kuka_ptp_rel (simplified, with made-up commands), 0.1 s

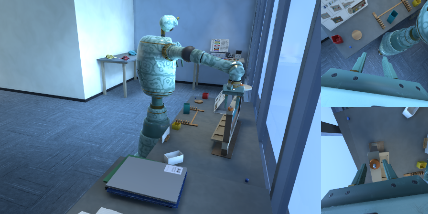R joints 31 98 -50 54 136 -91 107, 239 -769 323, 0 0 -100, -83 56 0, 46. L joints 61 95 -60 125 136 -82 -32, 326 337 368, 6 -45 -89, -99 -15 1, 45. Torso joints 405. Base. Camera -452 -1783 744, 25 90 -35, 97 -26 2

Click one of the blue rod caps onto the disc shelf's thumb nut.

R: PTP_REL {A1 0.32, A2 1.47, A3 0.31, A4 1.63, A5 0.52, A6 -0.74, A7 0.14}
L: PTP_REL {A1 -1.20, A2 -2.11, A3 -0.82, A4 -1.94, A5 -3.06, A6 0.00, A7 -1.78}
